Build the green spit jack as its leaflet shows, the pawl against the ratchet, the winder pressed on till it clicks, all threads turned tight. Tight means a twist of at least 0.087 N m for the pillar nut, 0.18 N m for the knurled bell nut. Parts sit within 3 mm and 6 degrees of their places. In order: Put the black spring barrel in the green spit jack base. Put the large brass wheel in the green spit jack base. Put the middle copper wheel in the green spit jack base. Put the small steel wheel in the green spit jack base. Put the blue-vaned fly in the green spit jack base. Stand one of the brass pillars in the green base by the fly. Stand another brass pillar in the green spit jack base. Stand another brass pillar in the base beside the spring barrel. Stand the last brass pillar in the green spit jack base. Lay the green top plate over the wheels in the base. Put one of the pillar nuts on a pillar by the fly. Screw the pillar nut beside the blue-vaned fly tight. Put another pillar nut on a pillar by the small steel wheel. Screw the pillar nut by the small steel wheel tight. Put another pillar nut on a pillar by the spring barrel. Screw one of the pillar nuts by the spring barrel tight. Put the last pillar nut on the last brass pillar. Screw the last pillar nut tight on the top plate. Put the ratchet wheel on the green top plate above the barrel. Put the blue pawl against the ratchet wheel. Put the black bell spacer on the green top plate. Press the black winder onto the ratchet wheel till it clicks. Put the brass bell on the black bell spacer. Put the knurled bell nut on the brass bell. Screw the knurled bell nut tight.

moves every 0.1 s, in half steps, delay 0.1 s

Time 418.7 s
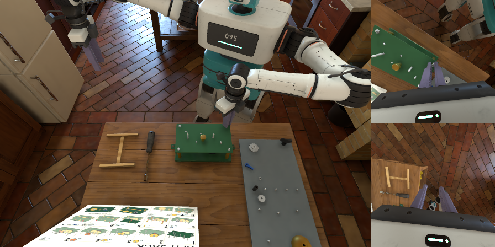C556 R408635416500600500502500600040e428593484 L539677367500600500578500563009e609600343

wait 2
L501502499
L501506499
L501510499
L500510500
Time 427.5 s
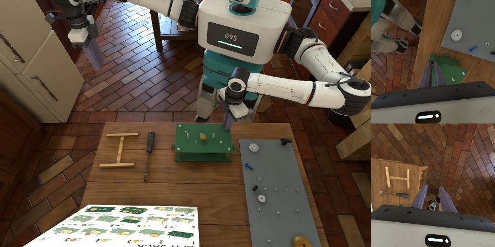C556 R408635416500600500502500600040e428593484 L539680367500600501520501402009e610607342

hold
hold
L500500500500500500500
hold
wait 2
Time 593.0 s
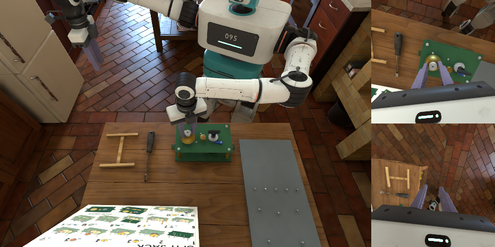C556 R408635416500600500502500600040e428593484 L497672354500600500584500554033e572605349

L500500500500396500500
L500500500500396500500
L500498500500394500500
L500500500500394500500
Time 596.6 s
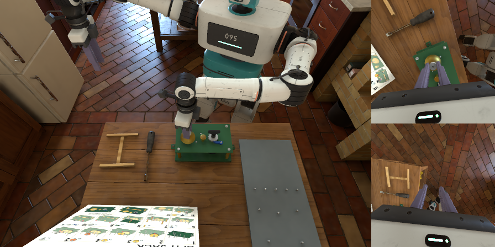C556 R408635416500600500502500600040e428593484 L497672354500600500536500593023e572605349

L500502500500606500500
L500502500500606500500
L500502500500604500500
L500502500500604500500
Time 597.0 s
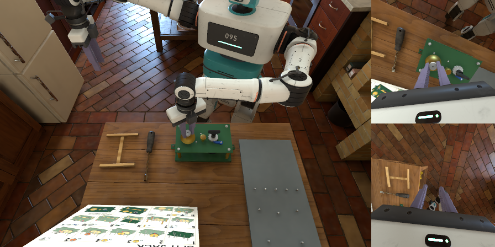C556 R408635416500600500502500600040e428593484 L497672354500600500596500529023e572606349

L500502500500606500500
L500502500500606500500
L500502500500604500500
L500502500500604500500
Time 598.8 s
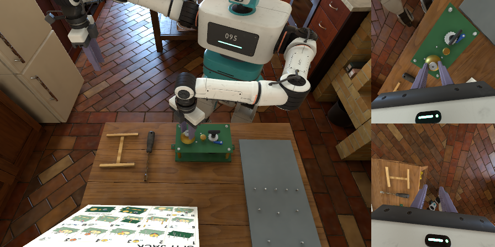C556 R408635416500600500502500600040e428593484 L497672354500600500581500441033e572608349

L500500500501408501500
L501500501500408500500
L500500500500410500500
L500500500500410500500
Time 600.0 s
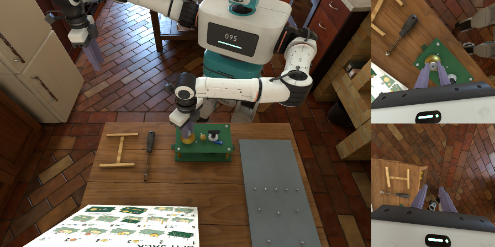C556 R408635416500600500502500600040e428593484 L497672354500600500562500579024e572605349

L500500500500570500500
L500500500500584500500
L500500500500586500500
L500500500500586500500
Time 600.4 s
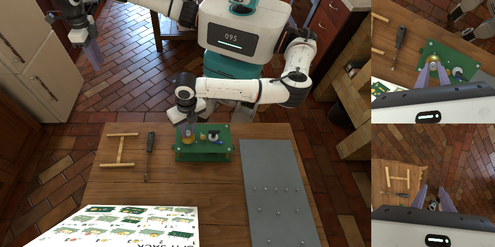C556 R408635416500600500502500600040e428593484 L497672353500600500593500538024e572607349

L500500500500580500500
L501500501500550500500
L501500501500518500500
hold
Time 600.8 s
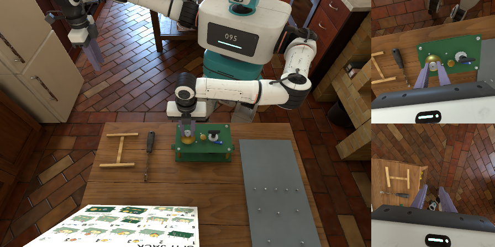C556 R408636416500600500502500600040e428593484 L497672353500600500600500492024e572608349

hold
L501500501500520500500
L501500501500540500500
L501500501500548500500
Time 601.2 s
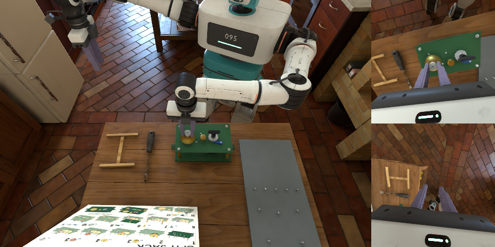C556 R408636416500600500502500600040e428593484 L497672353500600500598500482024e572608349

L501500501500546500500
L500500500500528500500
hold
hold
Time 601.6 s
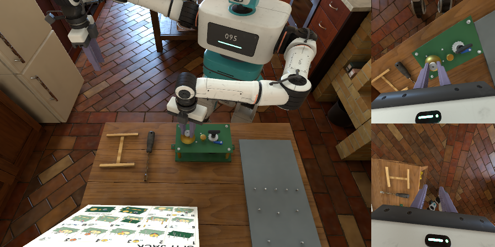C556 R408635416500600500502500600040e428593484 L497672354500600500591500458025e572608349

L500500500500522500500
L501500499500542500500
L500500500500548500500
L500500500500544500500
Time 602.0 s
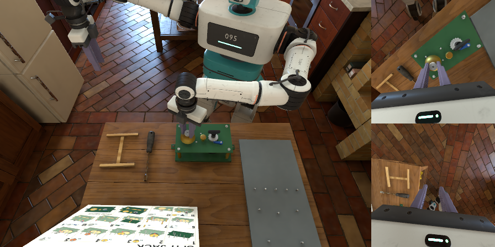C556 R408635416500600500502500600040e428593484 L497672354500600500580500440024e573609349

L500500500500526500500
L500500500500508500504
hold
hold
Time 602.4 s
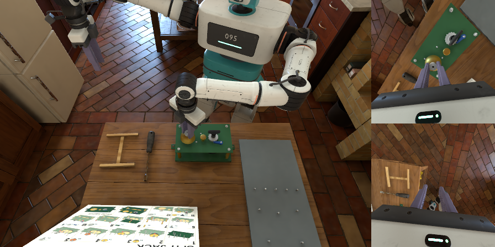C556 R408635416500600500502500600040e428593484 L497672354500600500570500429023e573609349

hold
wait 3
L500500500500520500500e499490501
L500500500500540500500
L500500500500550500500
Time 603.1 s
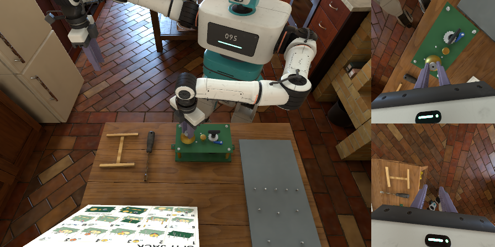C556 R408635416500600500502500600040e428593484 L497672354500600500559500419023e573608349

L500500500500548500500
L500500500500530500500
hold
hold
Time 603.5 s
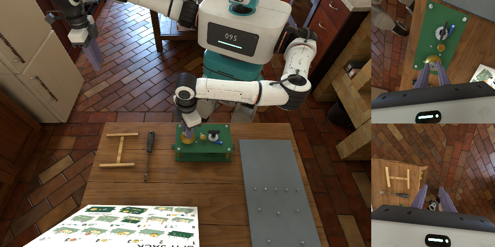C556 R408635416500600500502500600040e428593484 L497672354500600500540500409024e572608349

L500500500500502500510
L500500500500502500509
hold
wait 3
L500498500
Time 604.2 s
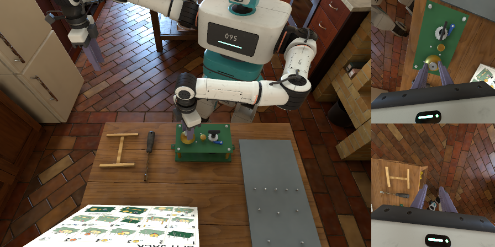C556 R408635416500600500502500600040e428593484 L497672354500600500540500408033e572608349

L500490500
L500476500
L501456501
L503440503
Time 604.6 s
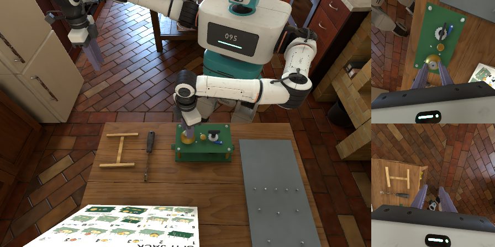C556 R408635416500600500502500600040e428593484 L497667354500600500540500408033e573606349

L513436510500496500500
L528440520500490500537
L542456532500486500500
L555472542501482499500
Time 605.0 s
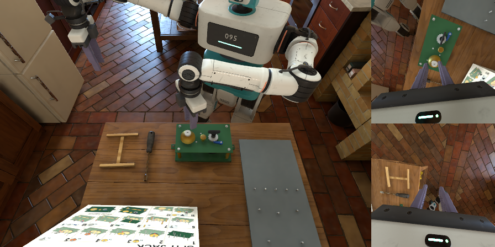C556 R408635416500600500502500600040e428593484 L503654358499600500546500411048e577599349

L566480550501478499500
L574482559501476499500
L578484563501476499500
L580482562501474499500
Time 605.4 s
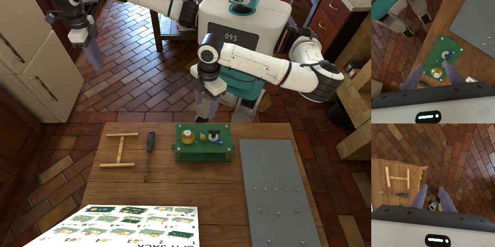C556 R408635416500600500502500600040e428593484 L519650371499600500560500420070e589596346

L580484562501474499500e550474499
L578484563501474499500
L580484565503474497500
L580484562503474497500
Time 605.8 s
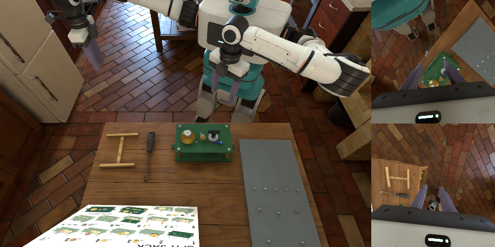C556 R408635416500600500502500600040e428593484 L536646384499600499575500434070e600591346

L570486555501478499500
L557488547501482499500
L541492533503486497500
L524496519503492497500e514486506
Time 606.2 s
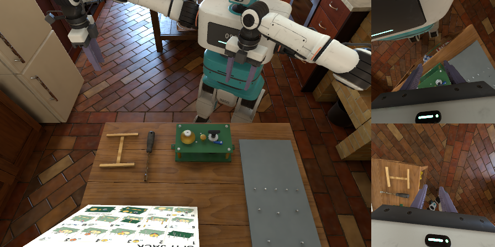C556 R408635416500600500502500600040e428593484 L549644394499600499584500445070e607587347

L510498510e507490504
Le501498501
hold
L500500500
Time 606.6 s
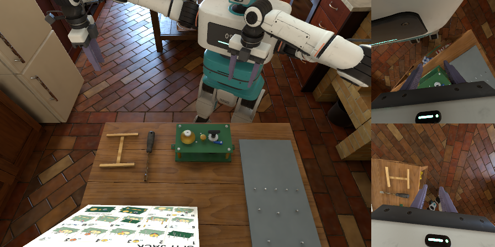C556 R408636416500600500502500600040e428593484 L550643396500600500584500446070e608586348

hold
hold
hold
hold
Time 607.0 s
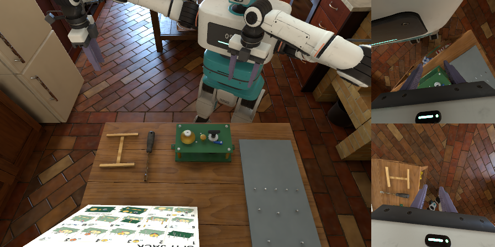C556 R408635416500600500502500600040e428593484 L550643396500600500584500446070e608586348

hold
hold
hold
hold
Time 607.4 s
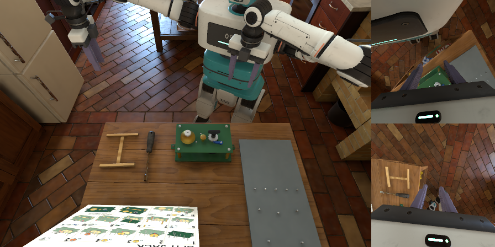C556 R408635416500600500502500600040e428593484 L550643396500600500584500446070e608586348

done
